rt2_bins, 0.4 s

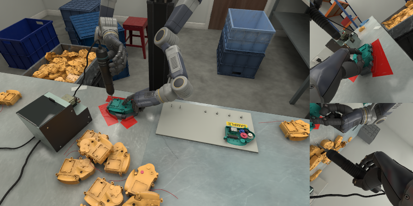R 582 -62 244, 98 -17 -12, 16 98 -13, 37, tips 20 22 125, 22 75 126, 3 72 126, -13 69 122, -27 76 109. L 552 25 19, 7 -36 -93, -17 91 -37, 0, tips 32 -78 95, 29 -110 121, 5 -40 64, -10 -37 59, -22 -37 54. Base. Camera 1067 217 611, -69 -15 -71, -22 98 0

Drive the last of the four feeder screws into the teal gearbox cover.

0 124 150 105 127 129 128 197 128 128 128 128 128 128 128 128 128 128 128 128 128 128 128 128 128 128 128 128 128 255 128 128 128 128 128 128 128 128 128 128 128 128 128 128 128 128 128 128
